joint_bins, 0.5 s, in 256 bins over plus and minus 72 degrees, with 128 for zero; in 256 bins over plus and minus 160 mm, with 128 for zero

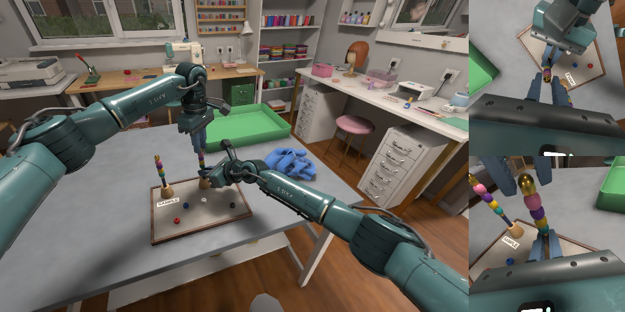R joints 59 1 -73 58 -98 25 -29, 590 184 80, 38 82 -44, 91 -42 0, 10. L joints 86 25 -75 62 -100 100 -72, 591 185 181, 0 0 -100, -95 31 0, 20. Torso joints 380. Base. Camera 115 12 522, 79 11 -61, 14 -99 0

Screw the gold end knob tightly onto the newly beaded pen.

128 128 128 128 128 128 128 0 128 128 128 127 128 128 150 19 128 128 128 128
